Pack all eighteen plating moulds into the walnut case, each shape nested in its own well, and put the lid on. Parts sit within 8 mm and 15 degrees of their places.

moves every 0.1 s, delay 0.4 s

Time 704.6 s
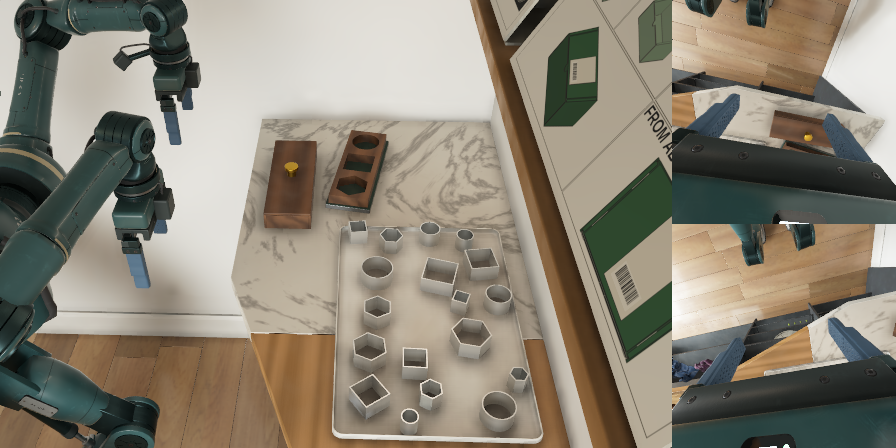C541 R427688452500600500504500600110e401647382 L426685539500600500503500600110e360650571

hold
R500500494
R501500486
R501500475
R501500466
R502500459e490507465
R502500453e487509463
R502500449e485513461
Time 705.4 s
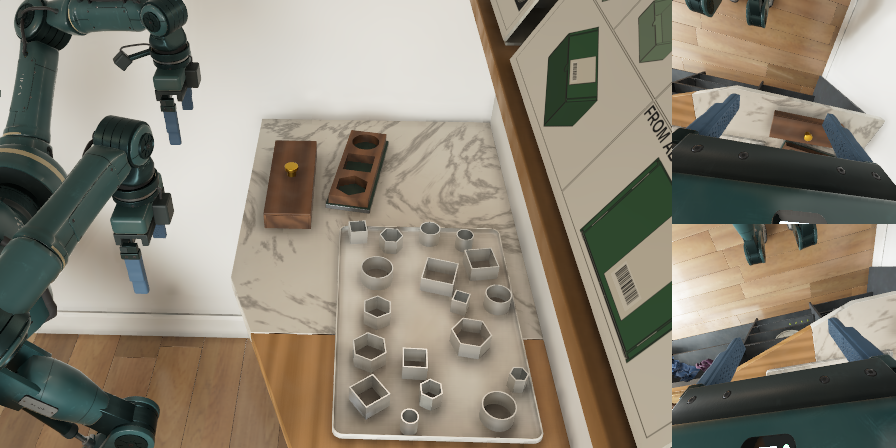C541 R427688446500600500504500600110e400648377 L426685539500600500503500600110e360650571

R503500446e483516461
R503500445e482517463
R502500444e481518465
R502500445e481518469
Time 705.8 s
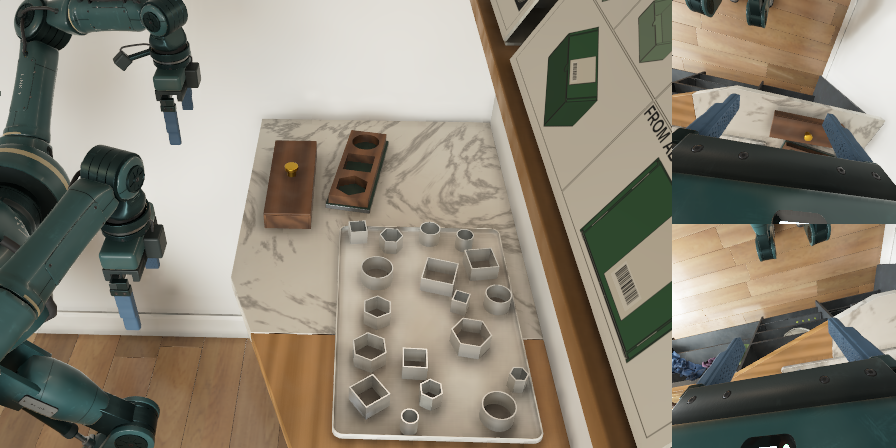C541 R428688426500600501504499600110e395652360 L426685539500600500503500600110e360650571

R502500448e478513475
R503500452e478510479
R502499458e483510483
R502500465e488511487
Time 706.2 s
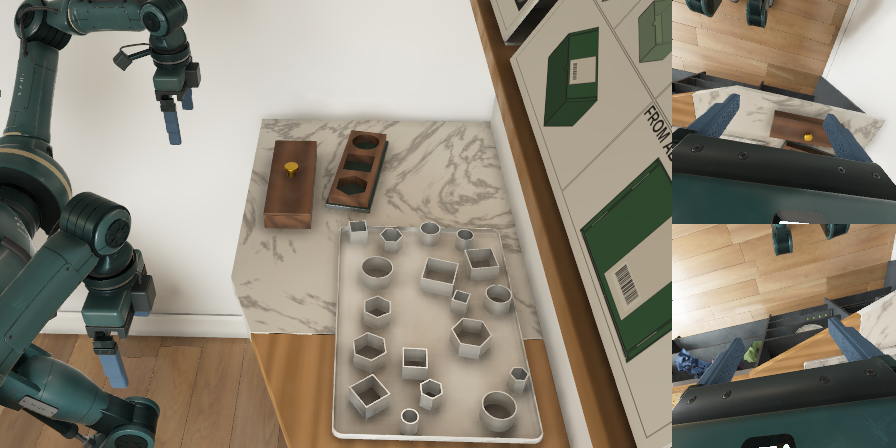C541 R428688402500600501504499600110e386660345 L426685539500600500503500600110e360650571

R502500473e490507492
R501500483e493502496
hold
hold
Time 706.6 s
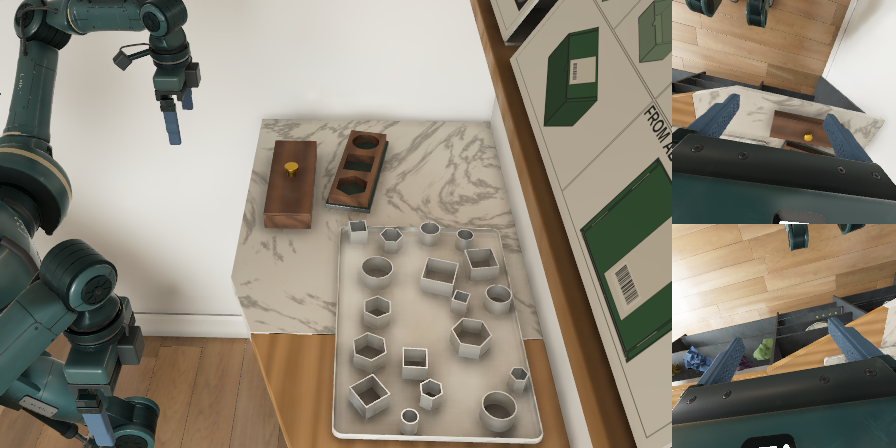C541 R429688383500600501504499600110e378665337 L426685539500600500503500600110e360650571

R500500500
hold
B503498502
B510494507
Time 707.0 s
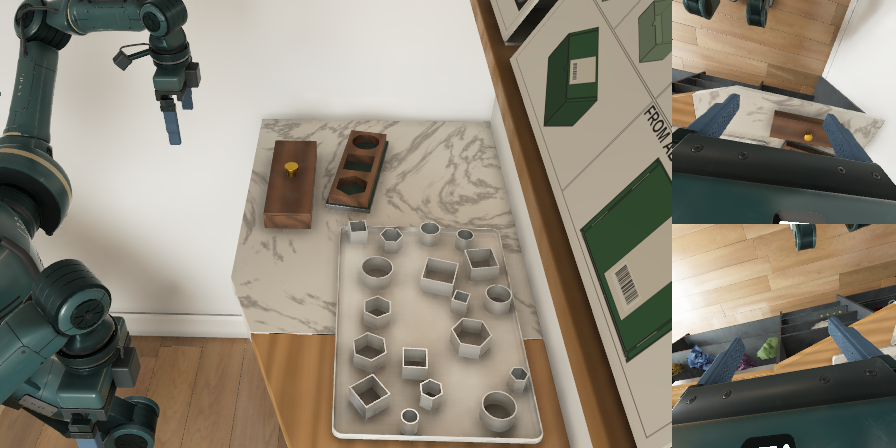C541 R429688379500600500504500600110e376666336 L426685539500600500503500600110e360650571

B520488514
B530481520
B539476526
B545472530
B550470534
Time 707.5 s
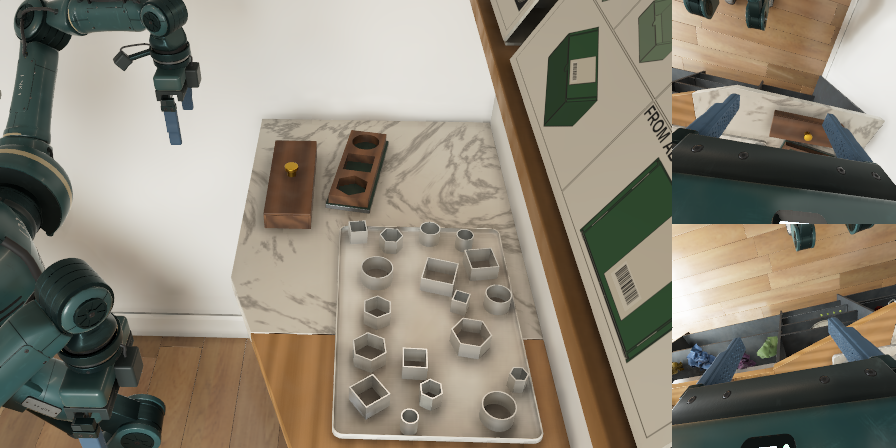C541 R432688379500600500503500600110e383666334 L427685539501600500501500600110e362650568

B554468537
B556467537
B555467537
B552469535
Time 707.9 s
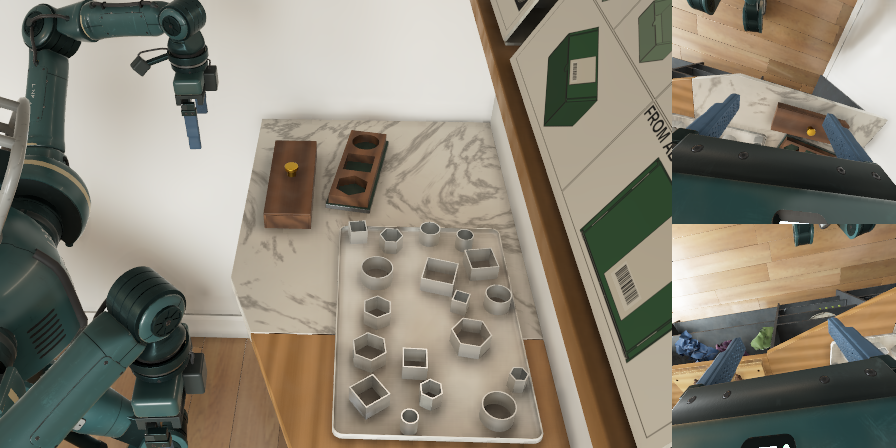C541 R456688375500600500494500600110e412666327 L437685535501600500493500600110e371650558

B547472532
B541475528
B534479524
B525485517
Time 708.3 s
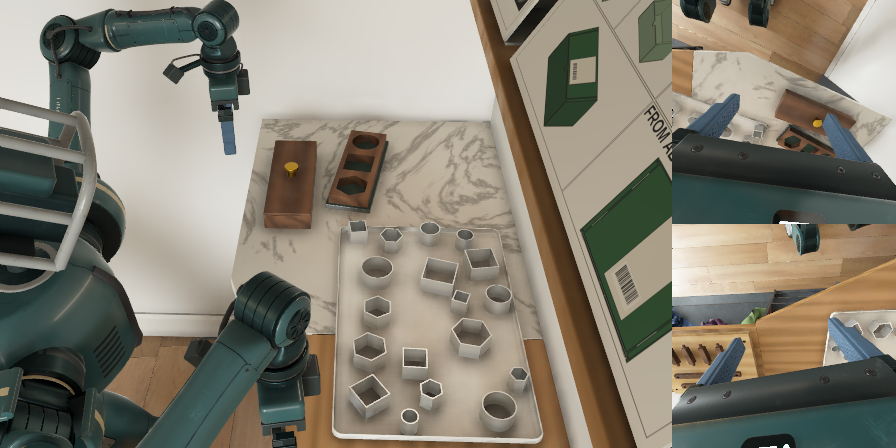C541 R488688374500600500483500599110e450666321 L452685530500600501482500598110e383650546

B515491511
B506497504
hold
hold
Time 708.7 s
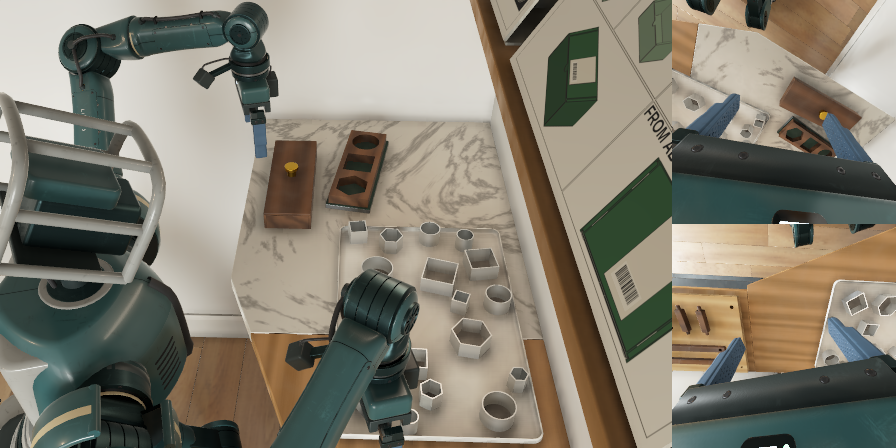C541 R511688376500600500475500597110e474666320 L463685529500600501474500597110e392650540

hold
hold
hold
L499500501
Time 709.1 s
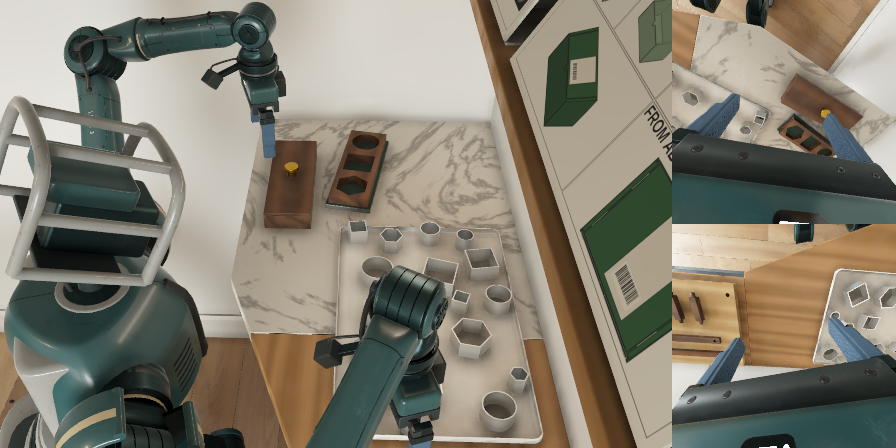C541 R514688376500600500474500597110e477666320 L464685529500600500473500596110e392650539

L498500503500501499500
L497501505499502499500e494503501
L496501507499503498500e492504501
L494501509499504497500e489506503
L492502512499505496500e486508504
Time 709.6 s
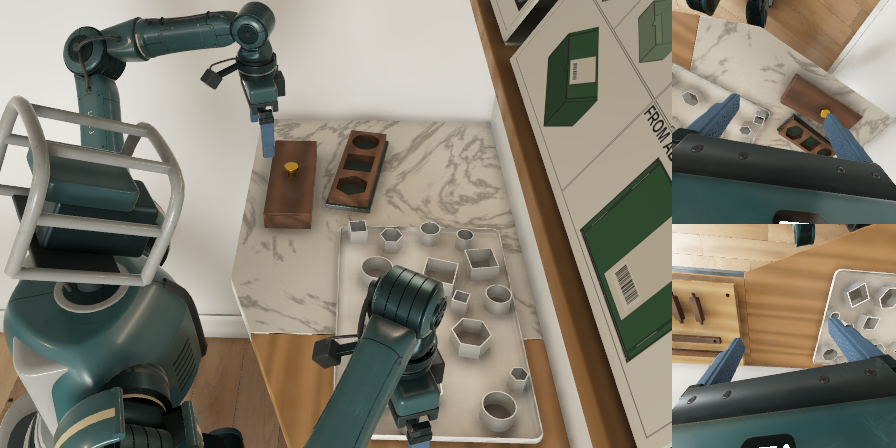C541 R515688376500600500474500597110e477666320 L464685529501600500474500596110e392650540

L492503514499507496500e485510505
L491504514498508495500e484513505
L491506514498509494500e482516506
L490508515498511494500e482518507
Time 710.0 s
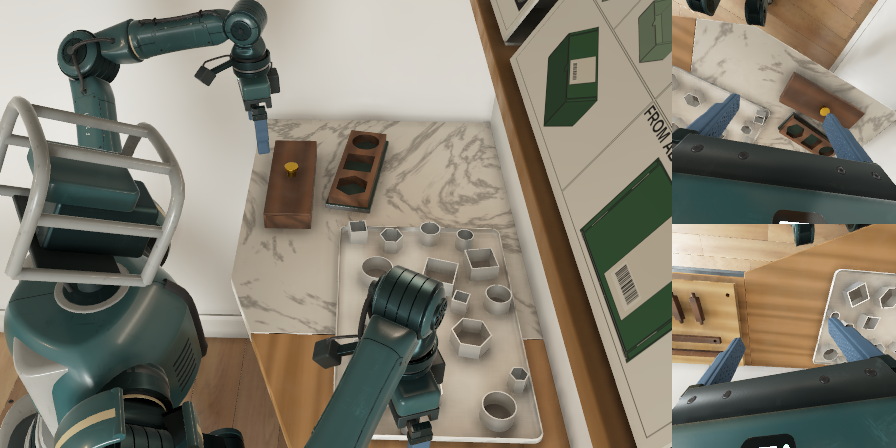C541 R515688376500600500474500597110e477666320 L461686533505600498479503598110e387653541

L490510515498513494500e483520507
L492512514498514493500e483523507
L494514513498516492500e485525508
L496516511499518491500e487527509
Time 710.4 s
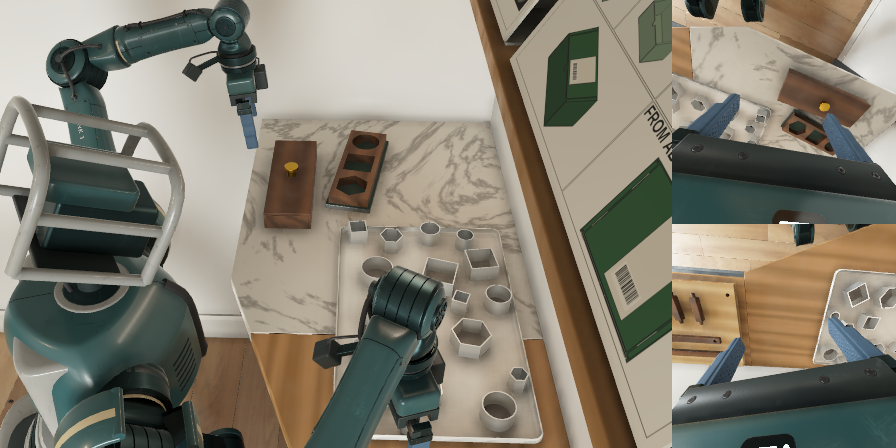C541 R515688376500600500474500597110e477666320 L457688540513599494494507600110e380660544

L499517508499520490500e490529510
L502518504500522490500e494530510
L506519501501523490500e498530510
L510519498502525489500e502532511
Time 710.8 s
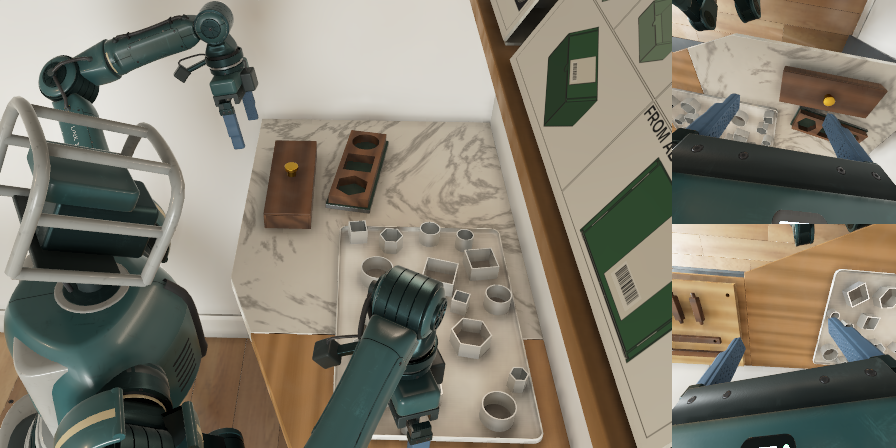C541 R515688376500600500474500597110e477666320 L455694545522597487519509598110e373671548

L514518494503527488500e507530511
L517517489504530487500e511530511
L521515486506531487500e516526511
L526512482507533485500e521524512
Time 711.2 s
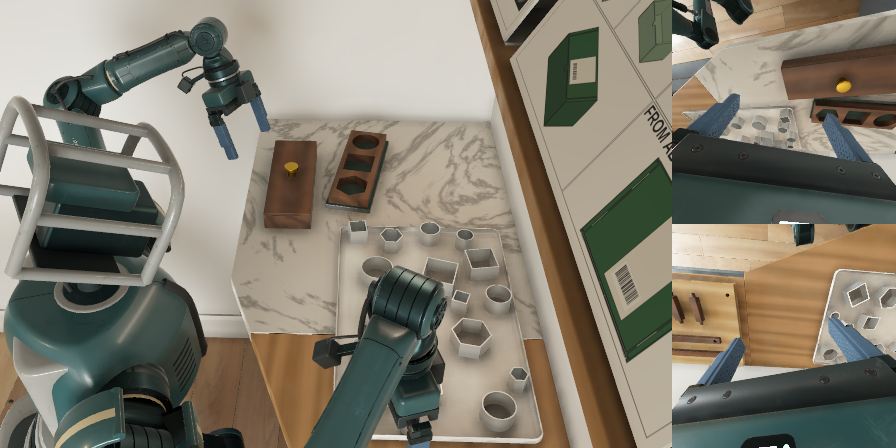C541 R515688376500600500474500597110e477666320 L457703546531592477553503585110e372684552

L531510478508534484500e526520510
L535506474509536482500e531516510
Re500500500 L538504470510537481500e535511509
L538500467512537480500e537506506
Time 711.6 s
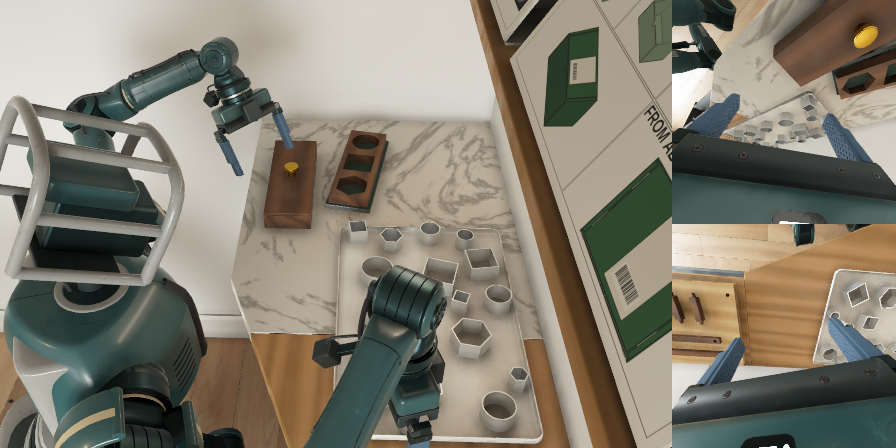C541 R515688376500600500474500597110e477666320 L466709540537587468584483551110e379696557

Re500499500 L537497463515538480500e539498505
L534497462516537481500e538493502
L530495464517535481500e534488499
L526495465518533482500e531484498
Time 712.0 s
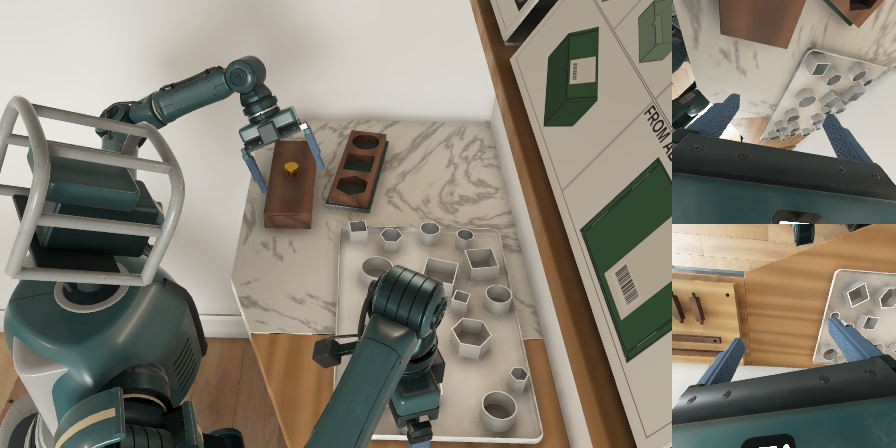C541 R514688376500600500474500597110e477666320 L482711527540582459589455497110e394701560

L523494467519531483500e529481496
L520494469519530485500e527476494
L517495473519528486500e525476492
L515496477519526487500e519476492
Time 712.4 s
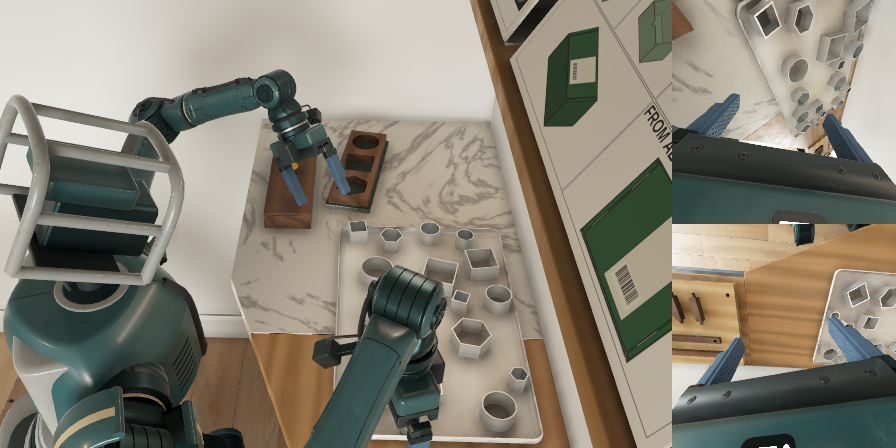C541 R515688376500600500474500597110e477666320 L495709511540582458557442442110e410696560

L513497479518524488500e516476491
L511496482517522490500e513475490
L509497486517519491500e510476490
L507497490515517492500e507479491
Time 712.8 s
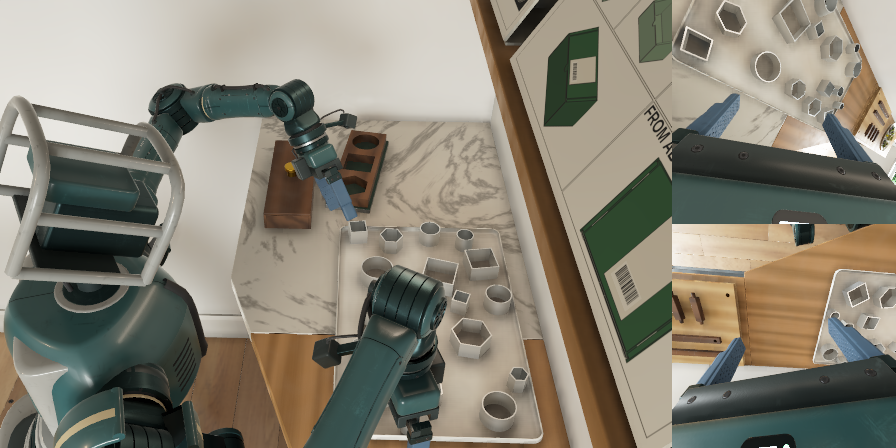C541 R515688376500600500474500597110e477666320 L503707498541584465513456411110e421686557

L506498492513515493500e506482491
L505498495512512495500e504484492
L504499496510509496500e503486493
L504499497508507497500e502489494
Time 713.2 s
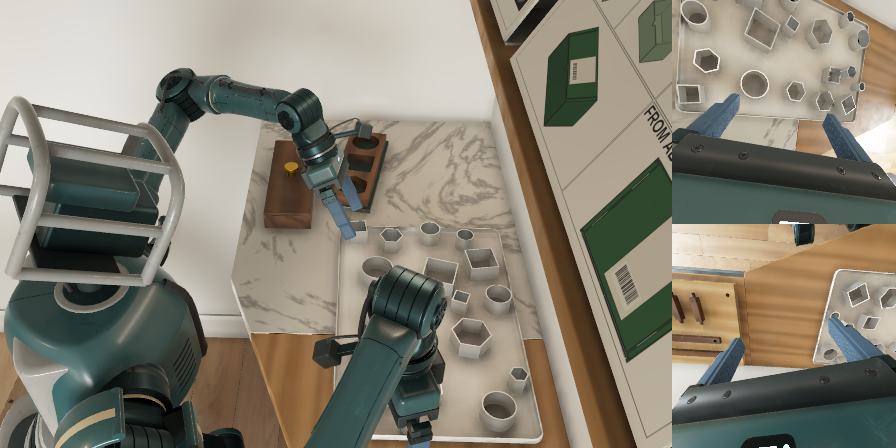C541 R515688376500600500474500597110e477666320 L507706492544586474480480404110e426676552

L502499498505505498500e501493496
L501499500503503499500
hold
L500500500
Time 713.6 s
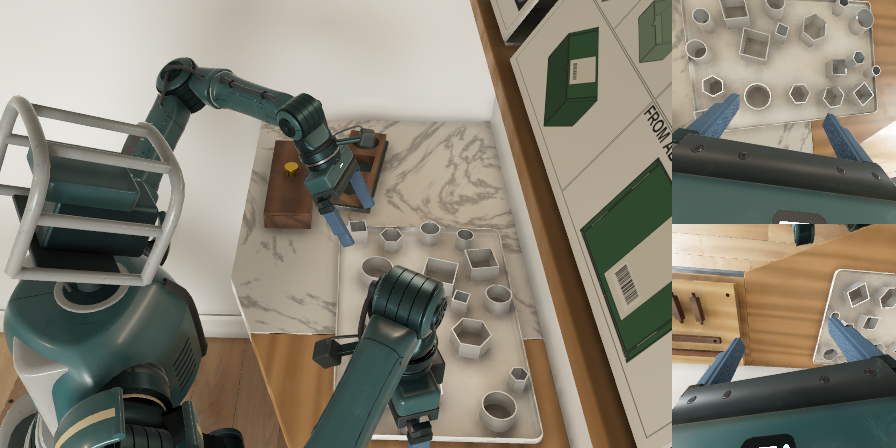C541 R515688376500600500474500597110e477666320 L509705490546587480465497406110e427670549

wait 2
L502501492500500500460
L505503483500500500460
L507505473500500500460
L508507466500500500460e521487483
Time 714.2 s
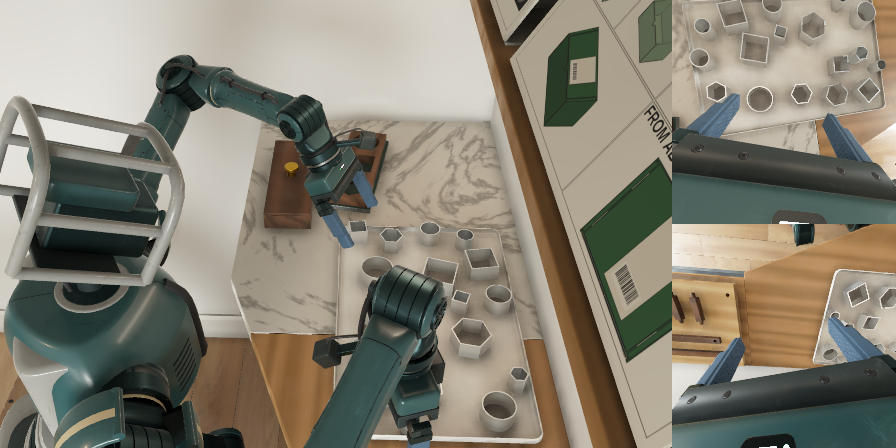C541 R515688376500600500474500597110e477666320 L509705490546587481463500407110e427669549

L511509457500500500460e527484476
L513509450500500500460e533485470
L514510446500500500465e535487465
L514510445e534488461
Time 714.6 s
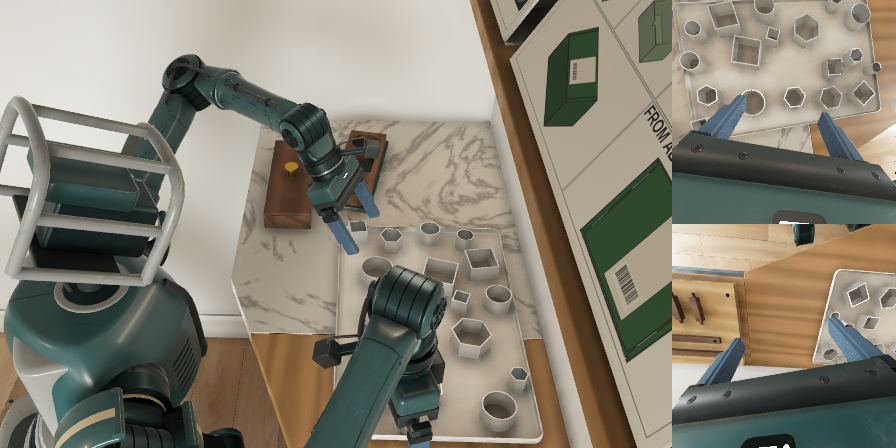C541 R515688376500600500474500597110e477666320 L511706481546587481463500407085e435665543

L514510445e533492458
L514510445e531495456
L514510446e529497454
L514510445e526500452
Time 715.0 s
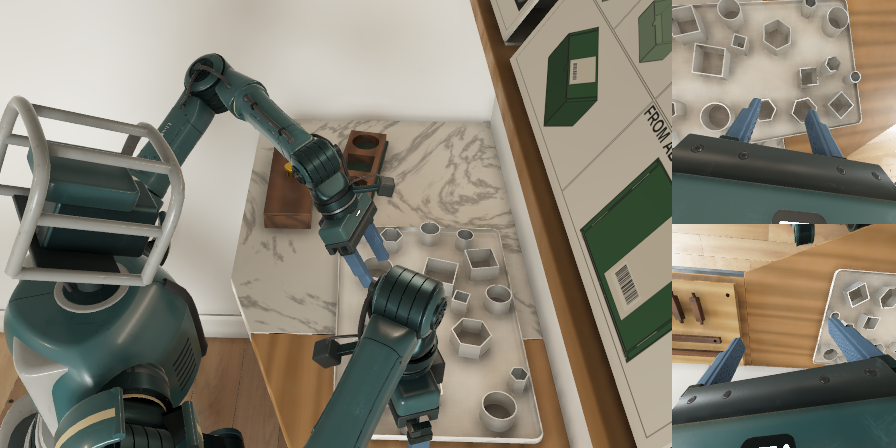C541 R515688376500600500474500597110e477666320 L517711459546587482463500407049e449659528

L514512446e524504452
L513515450e520508454
L510521462e516510464
L507527475e512512476
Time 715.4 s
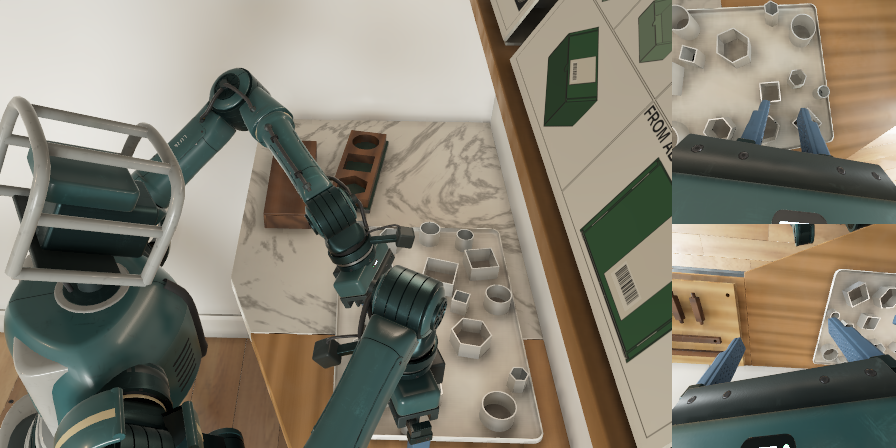C541 R515688376500600500474500597110e477666320 L522715435546587482463500407037e462658507

L504525488
L502520496
L500511500
L500504500
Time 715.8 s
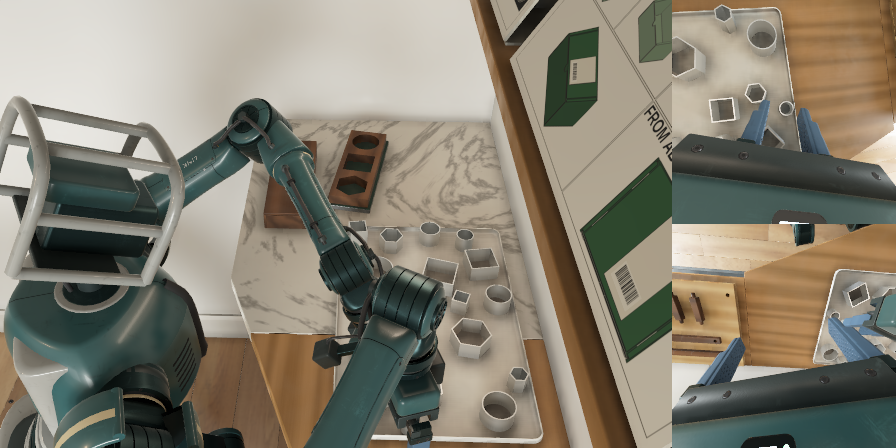C541 R515688376500600500474500597110e477666320 L527723416546587482463501407037e469662491

hold
hold
L500507501
L501514502
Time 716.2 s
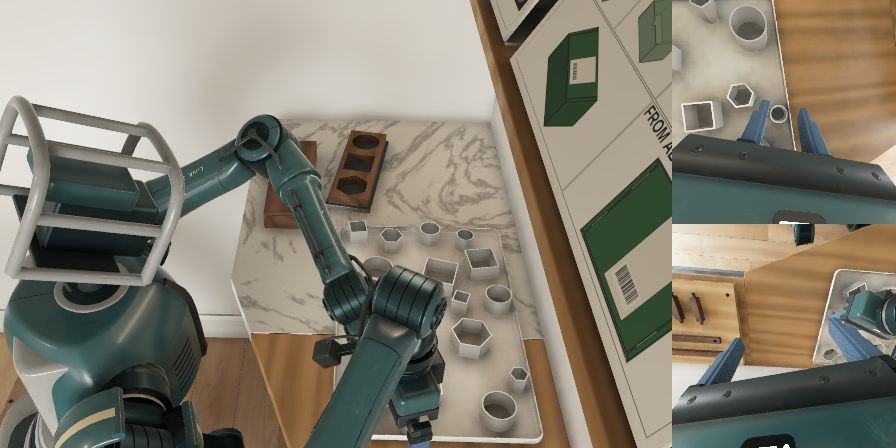C541 R515688376500600500474500597110e477666320 L528730413547587481462500407037e470664490

L501518502
L500517502
L500514501
L500509500e501501497
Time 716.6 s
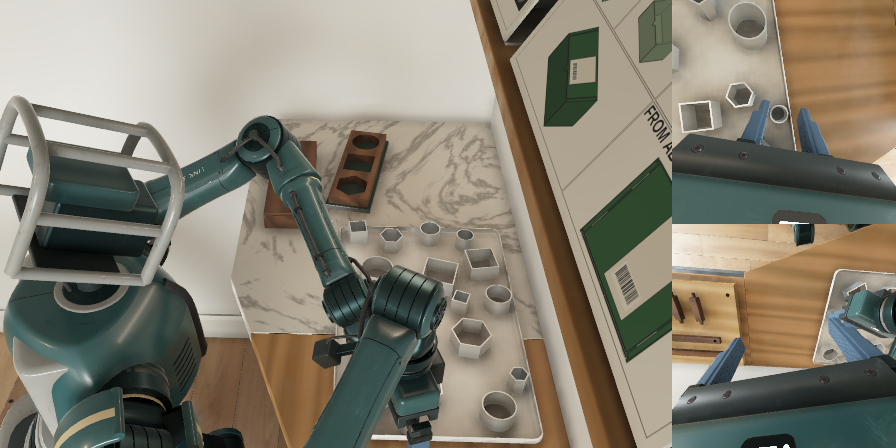C541 R515688376500600500474500597110e477666320 L528733414547586481462500407037e471666490

L500505500
hold
hold
L500500500499499500481
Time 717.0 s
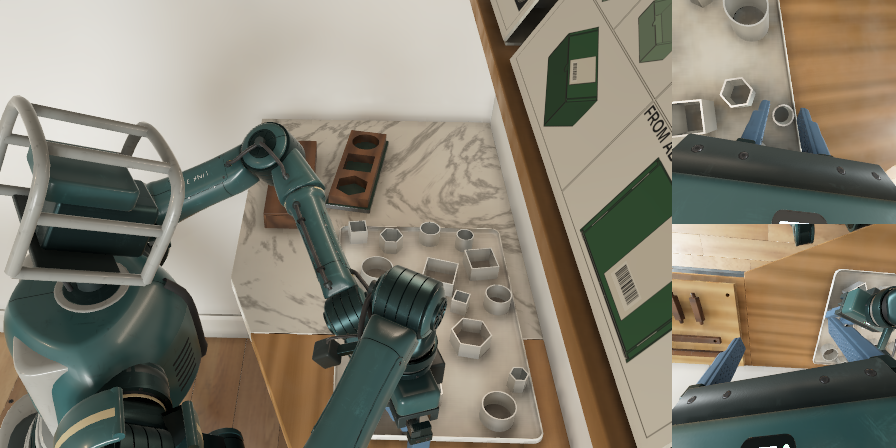C541 R515688376500600500474500597110e477666320 L528739414547587481462500407037e472668489

hold
L500500500500500500500
hold
L500497500
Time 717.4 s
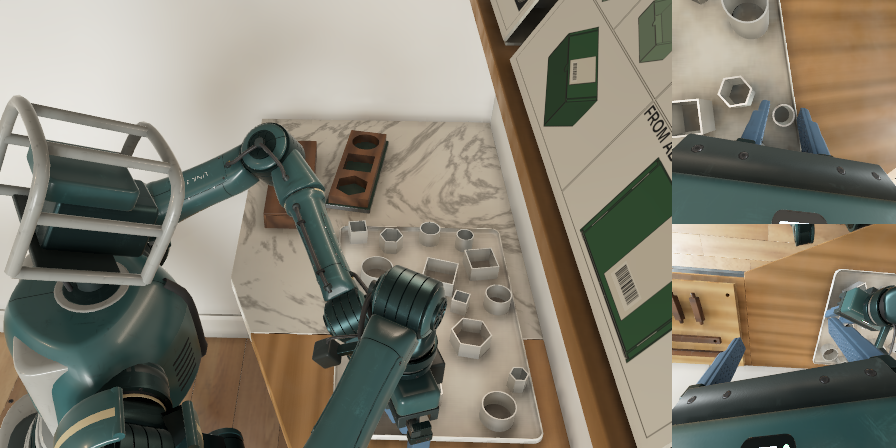C541 R515688376500600500474500597110e477666320 L528740414547586481463500407033e472668489

L500485500
L501470501
L500458506500499500500e490484507
L499456514500497500500e487481512
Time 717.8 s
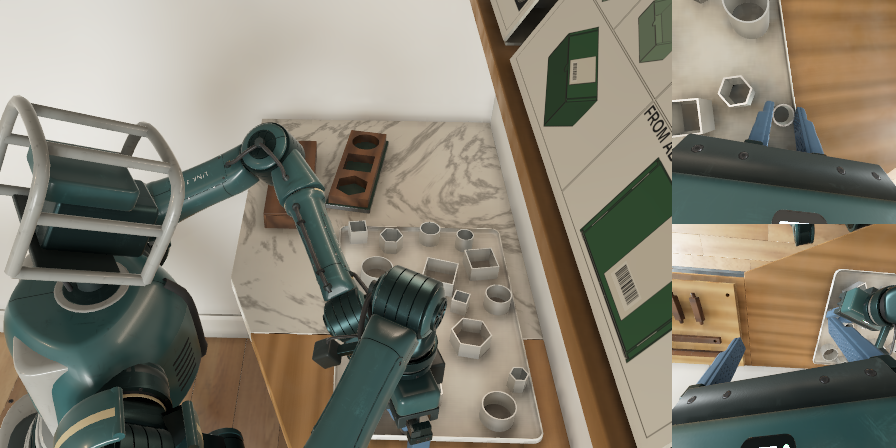C541 R515688376500600500474500597110e477666320 L528739414547586481463500407027e472668489

L498468531500494500500e485484523
L498486547500492501500e485489533
L498496555500490501500e483493538
L497499556500490500500e482495537
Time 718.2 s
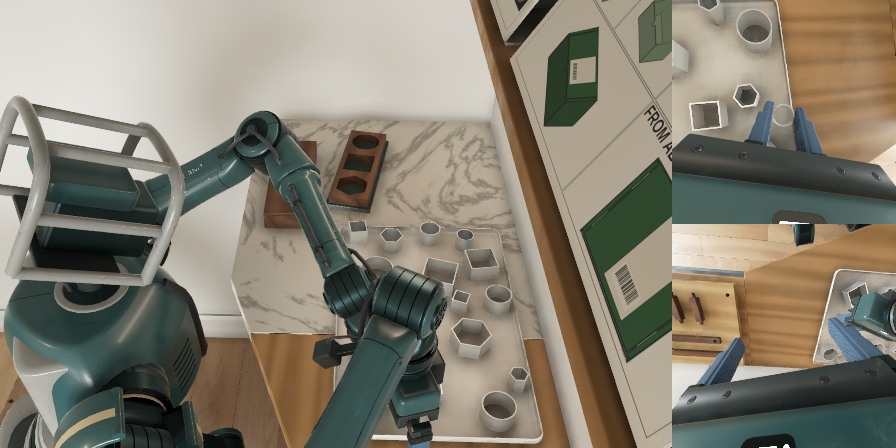C541 R515688376500600500474500597110e477666320 L528723417547586482465500406027e468661493

L496500556501490500500e481497536
L497501556501490501500e481499534
L497501555500489501500e480501532
L497500555500489500500e478502531
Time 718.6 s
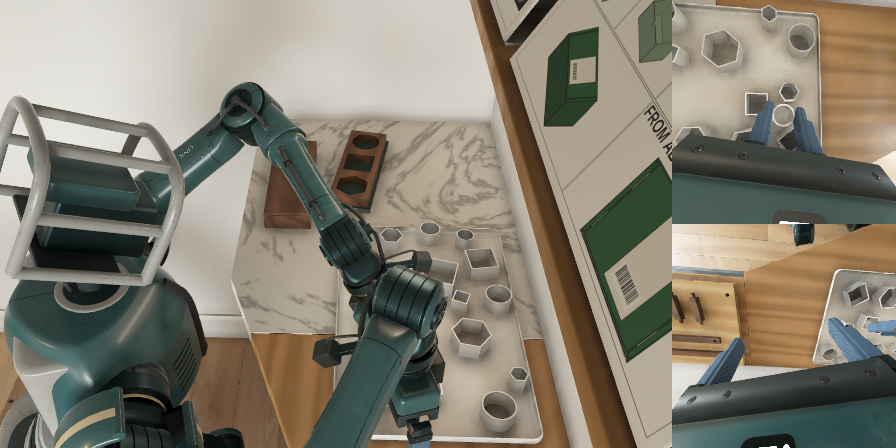C541 R515688376500600500474500597110e477666320 L527719439549586488478499403027e461658509

L497500556501490500500e477503530
L497500556501490500500e477505528
L497500556500490500500e476506527
L497500556500489500500e477508525
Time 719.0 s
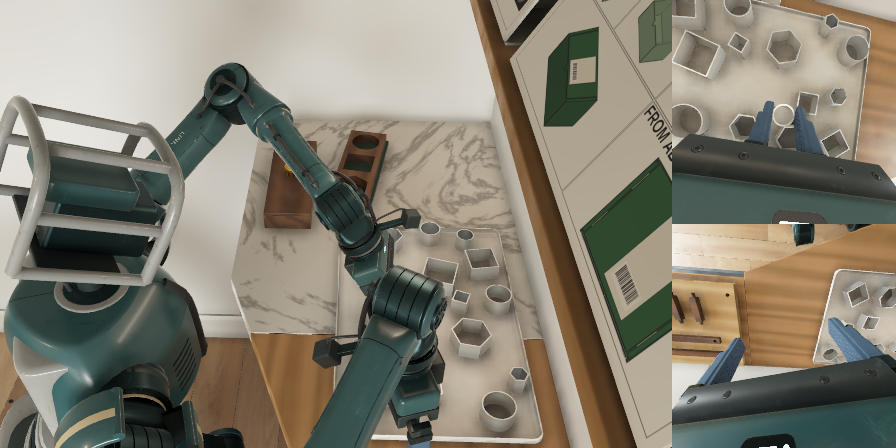C541 R515688376500600500474500597110e477666320 L526719464550586496493499400027e452658524

L497500555500489500500e478508522
L497500555500490500500e478509520
L497500555501490500500e478510519
L496500556501490500500e480511517
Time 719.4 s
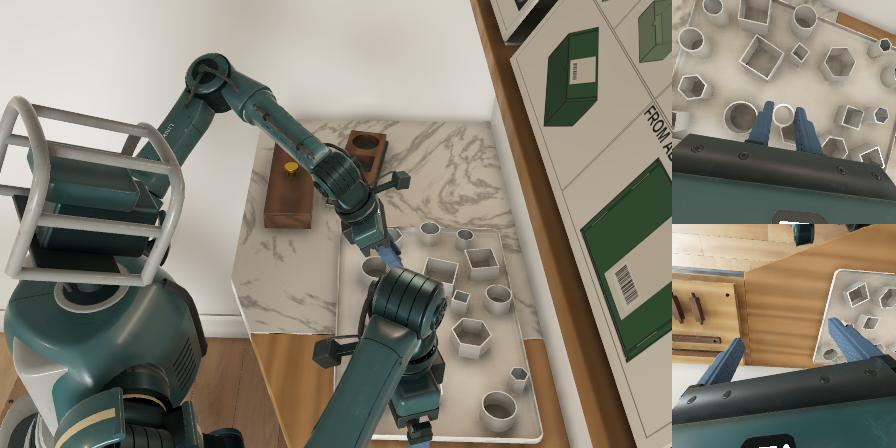C541 R515688376500600500474500597110e477666320 L525719488550586504509499400027e442661536

L497500556500490500500e481510515
L497500556500489500500e483515515
L497500555501489500500e486519515
L497500556501490500500e487516512
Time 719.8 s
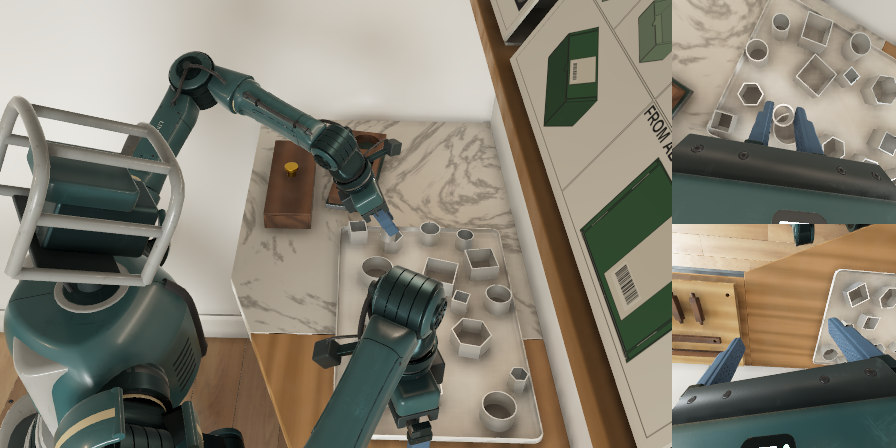C541 R515688376500600500474500597110e477666320 L524719513549586512524500403027e433665545

L497500556500490500500e488509508
L496500556500489500500
L496499556500489500500
L497500556501490500500
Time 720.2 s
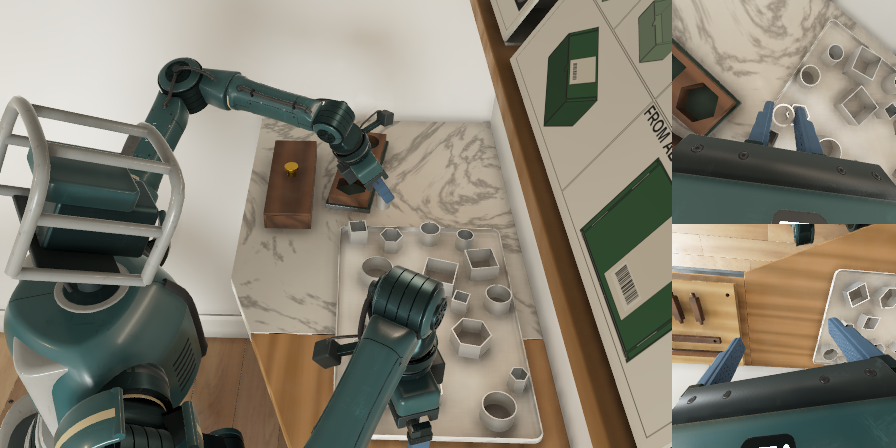C541 R515688376500600500474500597110e477666320 L523720537546587519539500408027e426672551

L497500556501490500500e500511504
L496499556501489500500
L496500556500489500500
L497500555500490499500
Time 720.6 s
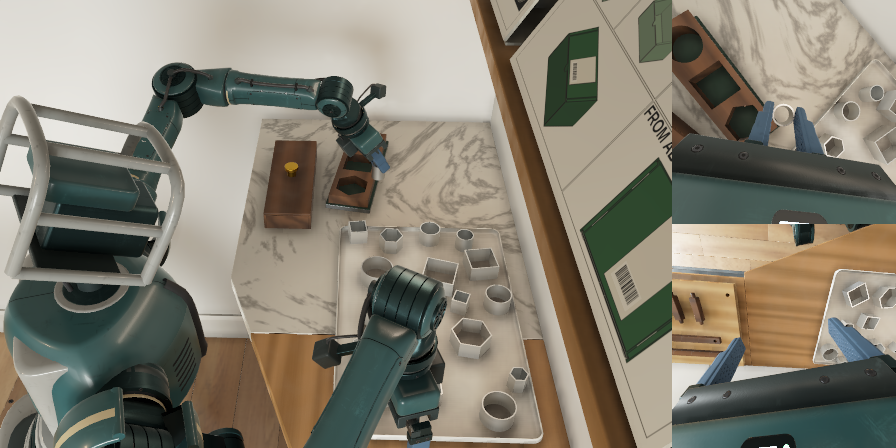C541 R515688376500600500474500597110e477666320 L521720561542587526552500415027e423676553

L497500553501491500500
L497500550501491500500
L498504542501492500500
L498508532501494499500e514502496
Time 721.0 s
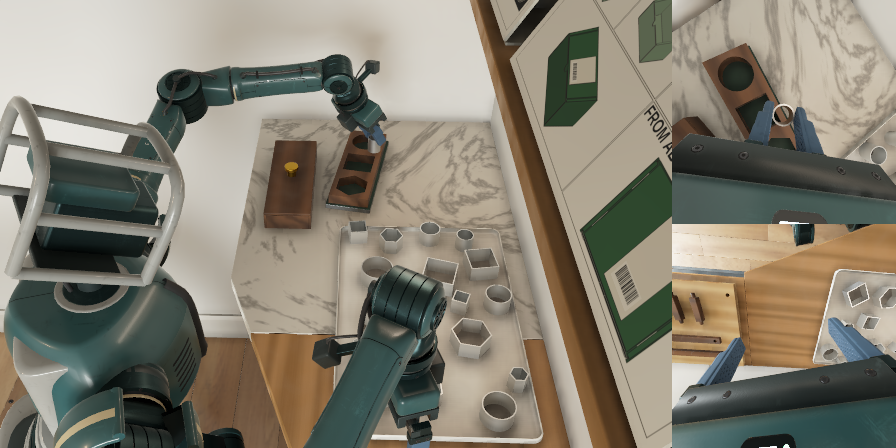C541 R515688376500600500474500597110e477666320 L520720586538587532565499424027e425680554

L499511519501496499500e508502498
L500510508
L501507502
L500503500
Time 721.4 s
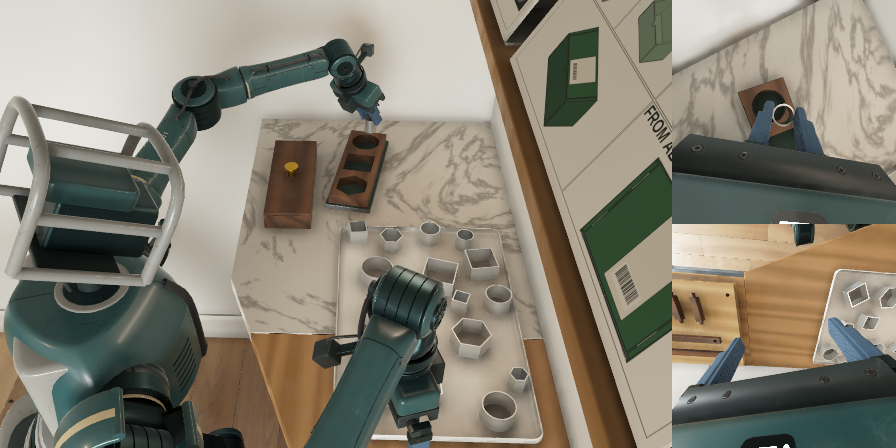C541 R515688376500600500474500597110e477666320 L519722604534587536573500432027e432682552

hold
hold
L498504500
L495508500
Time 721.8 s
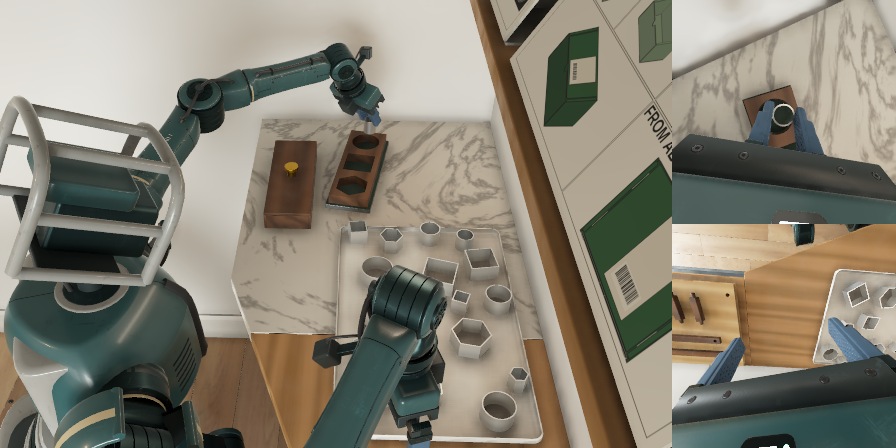C541 R515688376500600500474500597110e477666320 L519725606534586537575500433027e433683552

L495509500
L496506500
L498504500
hold
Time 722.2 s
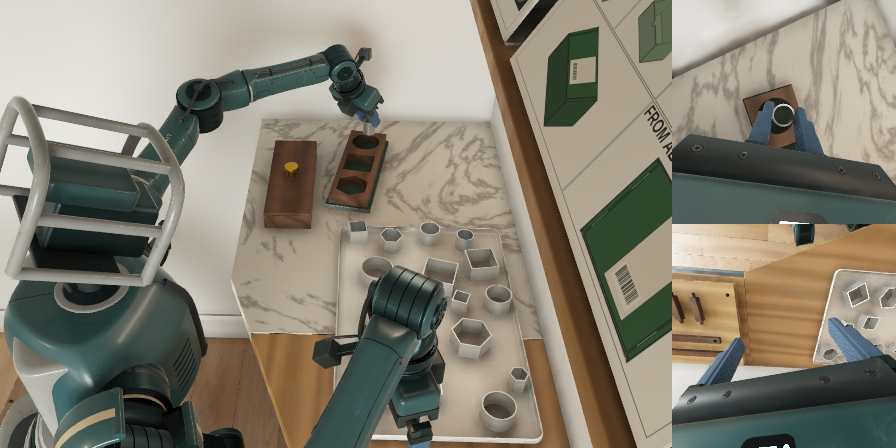C541 R515688376500600500474500597110e477666320 L518726606534586537574500433027e431683553

L500500500
hold
L500500500
L500504500
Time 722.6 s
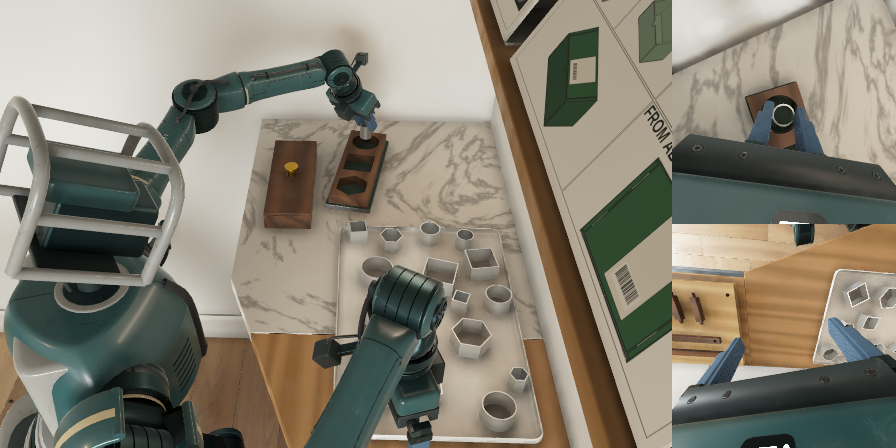C541 R515688376500600500474500597110e477666320 L517728606534586537574500433027e430684554

L500509500
L500513500
L500514500
L500513500
L500511500
L500508500
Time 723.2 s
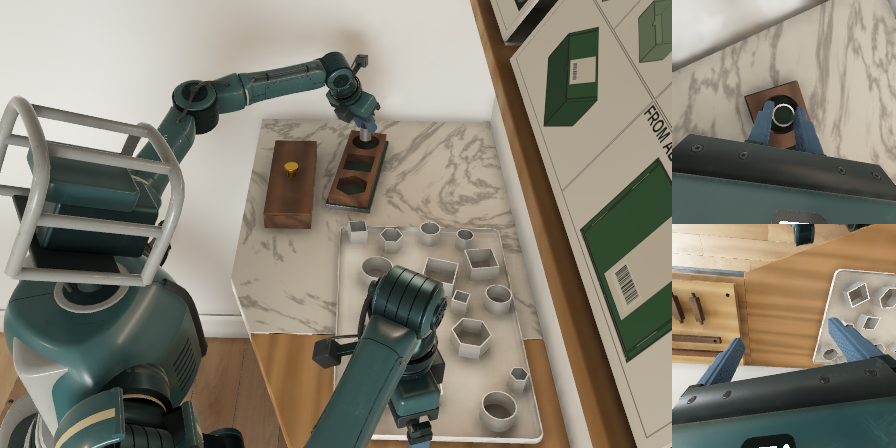C541 R515688376500600500474500597110e477666320 L517731606534586537574500433027e430685554

L500506500
hold
hold
hold
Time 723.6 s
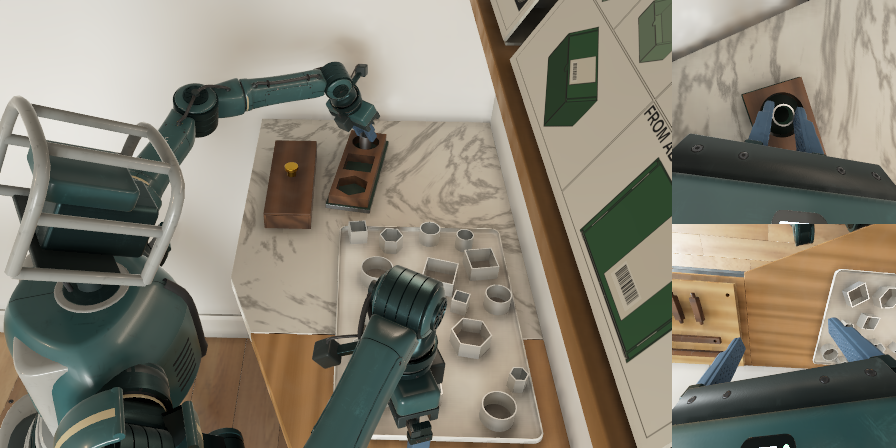C541 R515688376500600500474500597110e477666320 L517736606534586537574500433027e430687554

L500500500500500500510
L500500500500500500508
hold
hold
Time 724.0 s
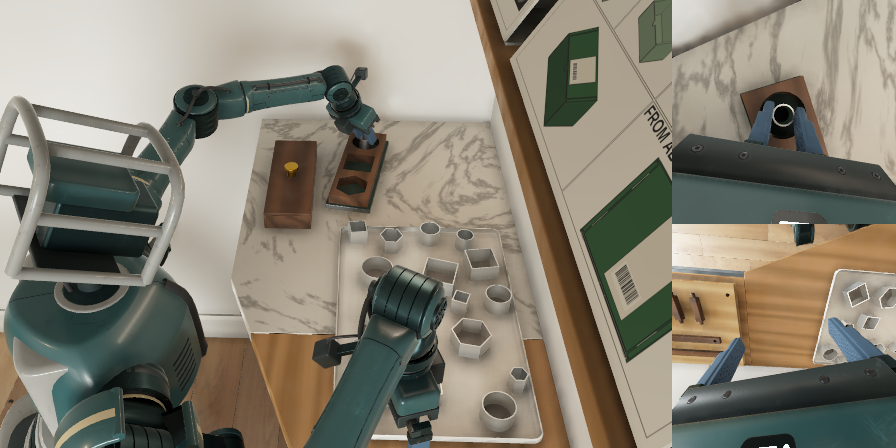C541 R515688376500600500474500597110e477666320 L517737606534586537574500433027e430688555

L500494500
L500483500
L506477491500501500509
L515480477500504500500
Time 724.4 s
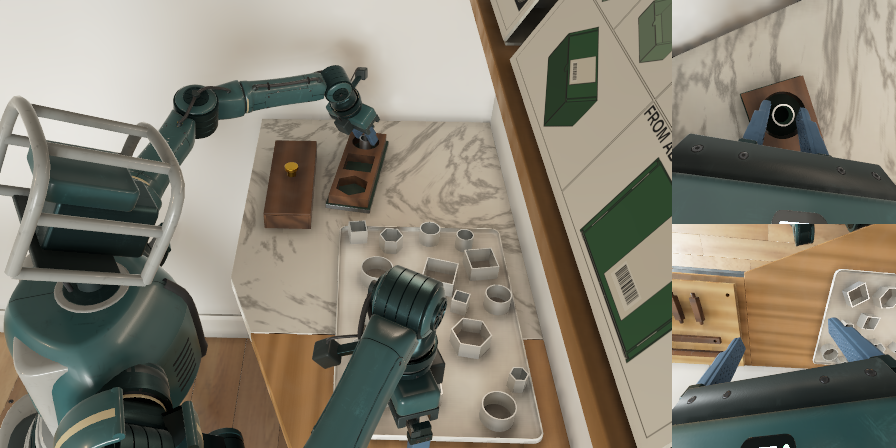C541 R515688376500600500474500597110e477666320 L517737606534586537574500433035e430688555

L522488464500507500500e507489495
L524496458500508501500e509490494
L526499455500508500500e513493494
L527501456500508500500e514494492
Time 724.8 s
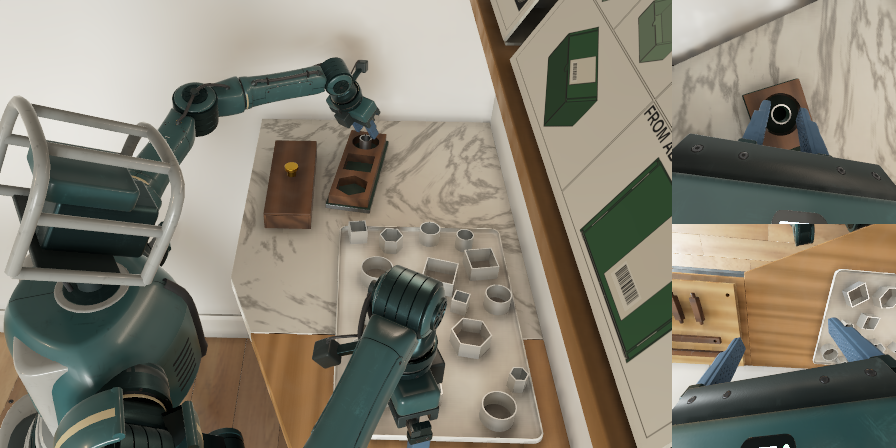C541 R514688376500600500474500597110e477666320 L518730604534586537574500432043e431685553

L527500456500508500500
L527500455499508500500
L526500454499508500500
L526501455500508500500
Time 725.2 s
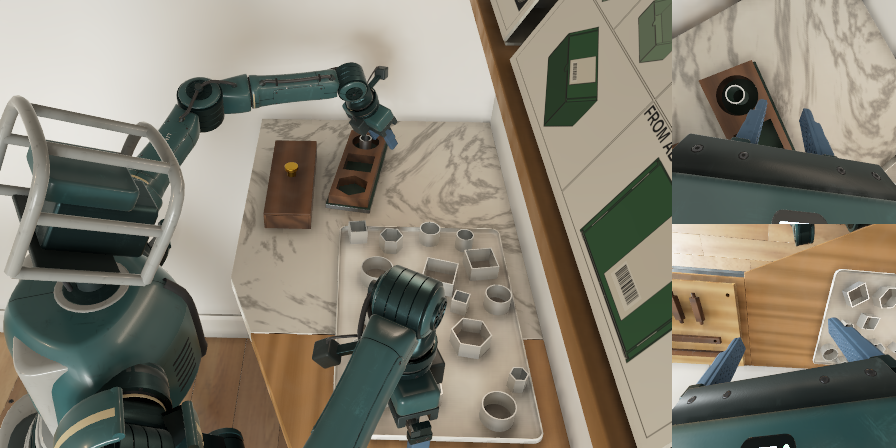C541 R515688376500600500474500597110e477666320 L529728585538586533565500424044e435681550

L527500456500508500500e522496485
L527500456500508500500e523496483
L527500455500508500500e523497481
L526500455500508500500
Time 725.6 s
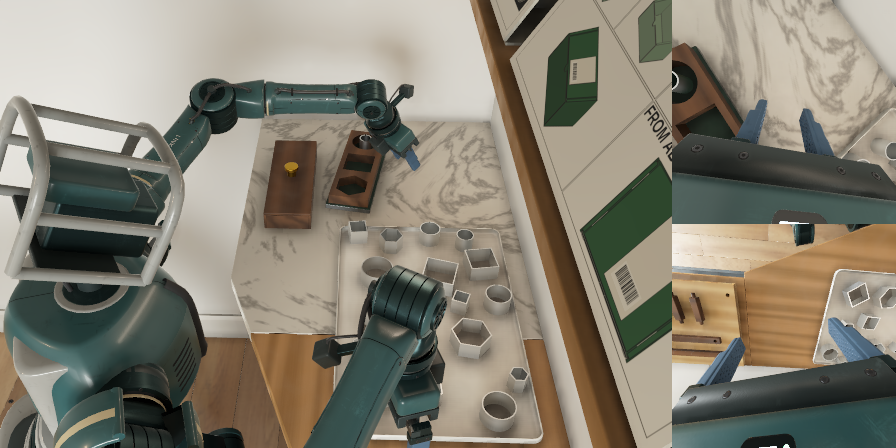C541 R515688376500600500474500597110e477666320 L540728566541587528556500417044e443680546

L526499456500508500500
L526500456500508500500
L525503458500508500500
L521507464500507500500e519503478
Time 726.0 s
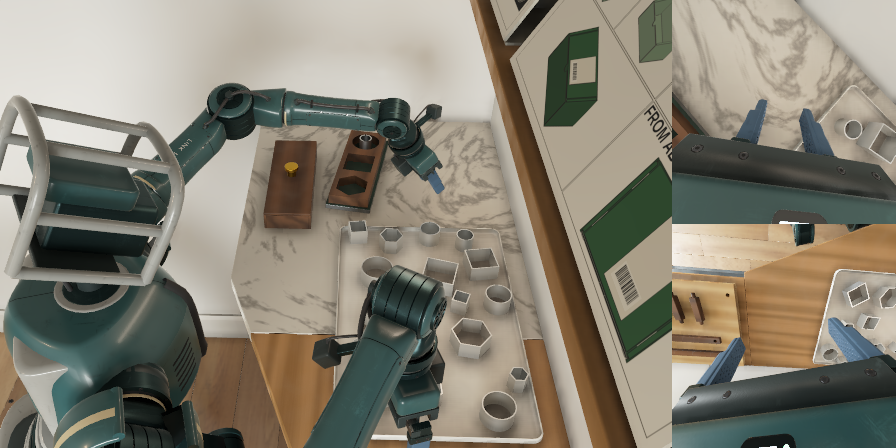C541 R515688376500600500474500597110e477666320 L552728546544587523545500411044e453679537

L515511474500505499500
L509514486
L504513494499501500500
hold
